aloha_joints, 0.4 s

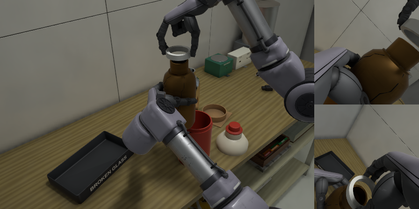R joints 76 -16 67 -2 -106 -4, 683 -98 1212, 1 0 -100, 95 30 1, 57, tips 14 11 125, 24 83 126, 5 82 125, -12 42 56, -28 40 51. L joints 50 -15 67 57 -68 28, 679 -102 1080, -25 -95 -18, -97 25 0, 86, tips 15 4 125, 25 -97 125, 5 -97 126, -15 -97 122, -38 -94 107. Torso joints 404. Base. Camera 295 433 1484, 55 -62 -56, -76 -64 -4
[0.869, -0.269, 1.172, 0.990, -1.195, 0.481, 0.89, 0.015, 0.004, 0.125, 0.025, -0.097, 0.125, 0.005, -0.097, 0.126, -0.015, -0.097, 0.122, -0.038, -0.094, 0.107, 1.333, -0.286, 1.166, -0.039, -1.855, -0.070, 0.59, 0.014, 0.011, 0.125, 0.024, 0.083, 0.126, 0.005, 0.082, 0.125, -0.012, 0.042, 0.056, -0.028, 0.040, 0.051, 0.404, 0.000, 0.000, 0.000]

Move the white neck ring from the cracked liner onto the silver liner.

[0.870, -0.268, 1.170, 0.994, -1.193, 0.481, 0.74, 0.016, -0.036, 0.125, 0.025, -0.074, 0.127, 0.005, -0.083, 0.125, -0.015, -0.090, 0.123, -0.041, -0.094, 0.107, 1.356, -0.282, 1.146, -0.030, -1.861, -0.064, 0.44, 0.019, 0.057, 0.110, 0.022, 0.058, 0.122, 0.005, 0.058, 0.118, -0.011, 0.042, 0.057, -0.027, 0.040, 0.051, 0.404, 0.000, 0.000, 0.000]
